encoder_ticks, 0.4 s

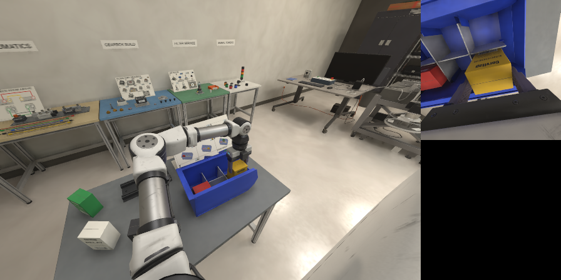R joints -1 101 96 92 74 84 -89, 609 -388 168, -10 0 -100, 0 -100 0, 79. Torso joints 678. Base. Head -28 36. Camera 247 -41 685, 71 -38 -59, -47 -88 0
2037,3194,3138,3094,2889,3002,1034,79,678,0,0,2048,1730,2458

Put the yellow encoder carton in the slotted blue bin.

2045,3161,3178,3097,2926,2967,1029,76,678,0,0,2048,1729,2458
